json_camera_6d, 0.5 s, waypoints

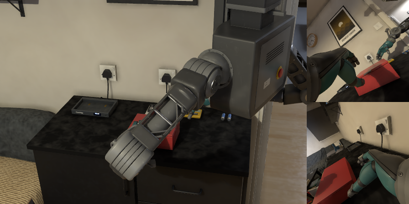R 131 45 1761, -68 71 -17, -57 -36 74, 92, tips 15 -9 124, 21 99 126, 4 98 126, -13 97 122. L -37 138 1559, 14 14 98, -6 99 -13, 50, tips 15 -14 124, 21 -80 125, 4 -80 125, -13 -80 121. Base. Camera 948, -3 -89 -46
{"right": {"position": [0.131, 0.045, 1.761], "rotation": [-0.468, -0.601, -0.648, -0.566, -0.359, 0.742], "gripper": 0.092, "thumb": [0.015, -0.009, 0.124], "index": [0.021, 0.099, 0.126], "middle": [0.004, 0.098, 0.126], "ring": [-0.013, 0.097, 0.122]}, "left": {"position": [-0.037, 0.138, 1.559], "rotation": [0.989, 0.039, -0.145, -0.058, 0.990, -0.132], "gripper": 0.050, "thumb": [0.015, -0.014, 0.124], "index": [0.021, -0.080, 0.125], "middle": [0.004, -0.080, 0.125], "ring": [-0.013, -0.080, 0.121]}, "base": [0.000, 0.000, 0.000]}

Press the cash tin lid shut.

{"right": {"position": [0.138, 0.029, 1.759], "rotation": [-0.467, -0.602, -0.648, -0.567, -0.358, 0.742], "gripper": 0.092, "thumb": [0.015, -0.007, 0.125], "index": [0.021, 0.100, 0.126], "middle": [0.004, 0.100, 0.125], "ring": [-0.013, 0.101, 0.122]}, "left": {"position": [-0.041, 0.133, 1.541], "rotation": [0.988, 0.038, -0.147, -0.058, 0.990, -0.129], "gripper": 0.050, "thumb": [0.015, -0.014, 0.124], "index": [0.021, -0.079, 0.126], "middle": [0.004, -0.079, 0.125], "ring": [-0.013, -0.080, 0.121]}, "base": [0.000, 0.000, 0.000]}
